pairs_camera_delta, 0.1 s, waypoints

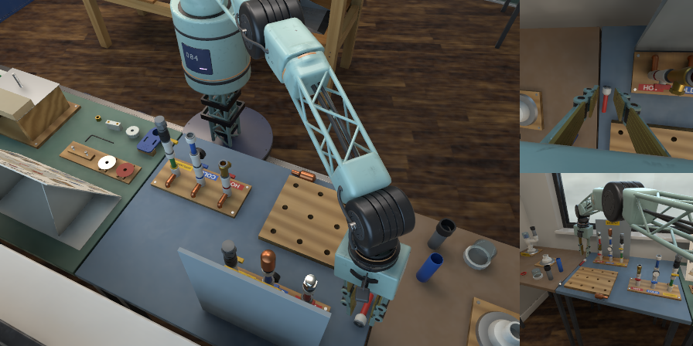R 233 310 877, 11 70 70, -85 -30 43, 39. Base. Camera 977, -2 -60 -80

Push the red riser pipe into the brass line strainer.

position x=+3 y=+8 z=+4 rotation rx=-0.9 ry=+0.4 rz=+0.0 | base forward=+0 left=+0 turn_left=+0.0
